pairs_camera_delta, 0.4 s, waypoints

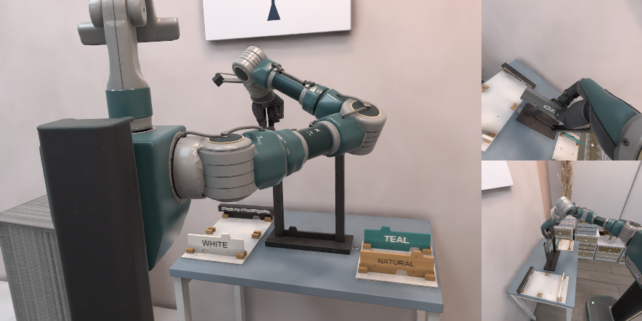R 73 -77 1217, 14 97 22, 34 -25 91, 3, tips 15 36 124, 23 54 126, 6 54 125, -10 43 56, -22 42 51. Base. Camera 1371, -6 -97 -24

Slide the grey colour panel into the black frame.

position x=+88 y=-29 z=-6 rotation rx=-0.4 ry=+0.2 rz=-0.7 grip=-3 thumb thumb_x=+2 thumb_y=+20 thumb_z=-8 index index_x=-2 index_y=-10 index_z=-4 middle middle_x=-1 middle_y=-9 middle_z=-4 ring ring_x=+0 ring_y=+0 ring_z=+0 little little_x=+0 little_y=+0 little_z=+0 | base forward=+0 left=+0 turn_left=+0.0
